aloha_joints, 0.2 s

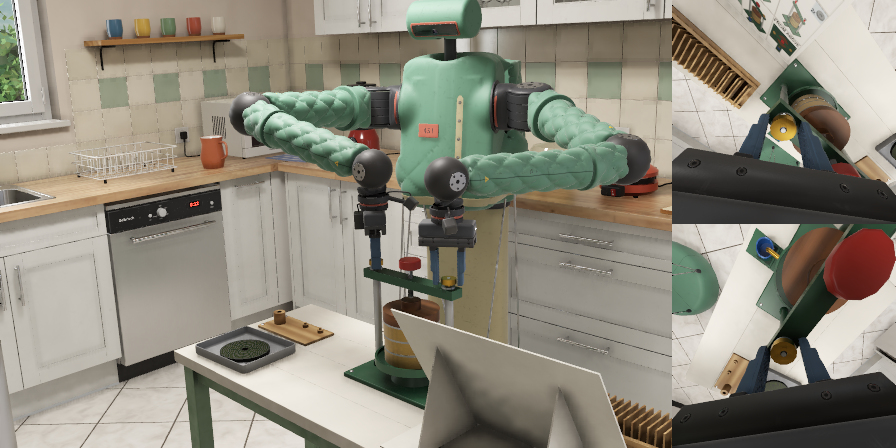R joints 96 21 -103 87 96 -79 -47, 844 32 264, 0 0 -100, 93 38 0, 39. L joints 80 36 -79 79 81 -93 48, 932 222 265, 0 1 -100, 9 -100 -1, 39. Torso joints 741. Base. Camera 2415 626 762, -89 -39 -24, -39 92 -5
[1.404, 0.623, -1.386, 1.381, 1.408, -1.626, 0.834, 0.36, 1.672, 0.358, -1.806, 1.510, 1.671, -1.372, -0.826, 0.36, 0.741, 0.000, 0.000, 0.000]

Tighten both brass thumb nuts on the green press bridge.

[1.394, 0.626, -1.369, 1.385, 1.403, -1.629, 1.304, 0.36, 1.664, 0.363, -1.793, 1.516, 1.658, -1.375, -1.293, 0.36, 0.740, 0.000, 0.000, 0.000]
